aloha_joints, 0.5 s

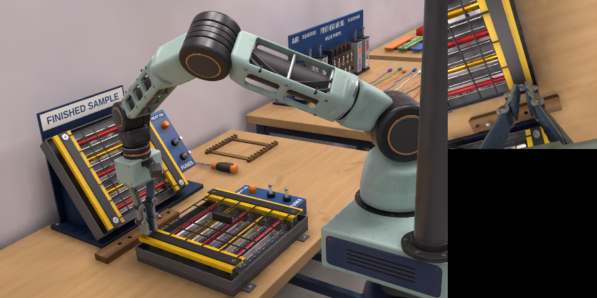R joints -40 59 -44 84 46 56 165, 586 130 89, -1 0 -100, 1 100 0, 13. Torso joints 453. Base. Camera -316 909 714, 60 -72 -36, -79 -61 -8
[-0.706, 1.022, -0.768, 1.471, 0.798, 0.984, 2.872, 0.09, 0.453, 0.000, 0.000, 0.000]

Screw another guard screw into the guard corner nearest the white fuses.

[-0.695, 0.977, -0.748, 1.471, 0.742, 0.997, 2.614, 0.09, 0.454, 0.000, 0.000, 0.000]
